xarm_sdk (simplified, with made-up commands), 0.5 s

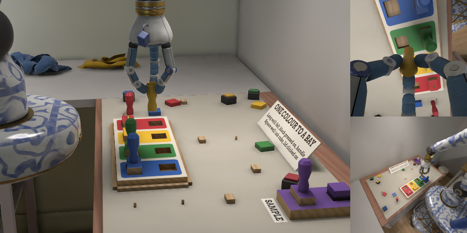R 383 14 190, 0 -1 -100, -73 68 -1, 19, tips 0 -18 146, 15 8 146, -15 9 146. Base. Camera 296 -1082 507, 12 94 -33, 99 -12 0
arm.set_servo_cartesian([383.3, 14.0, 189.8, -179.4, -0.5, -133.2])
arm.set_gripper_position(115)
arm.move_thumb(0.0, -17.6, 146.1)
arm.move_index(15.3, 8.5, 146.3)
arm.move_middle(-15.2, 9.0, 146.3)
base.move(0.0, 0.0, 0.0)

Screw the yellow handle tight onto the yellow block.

arm.set_servo_cartesian([342.9, 108.8, 149.1, -180.1, -0.2, -83.5])
arm.set_gripper_position(25)
arm.move_thumb(0.0, -7.3, 141.3)
arm.move_index(1.9, 1.0, 139.1)
arm.move_middle(-1.2, 1.3, 139.2)
base.move(0.0, 0.1, 0.0)
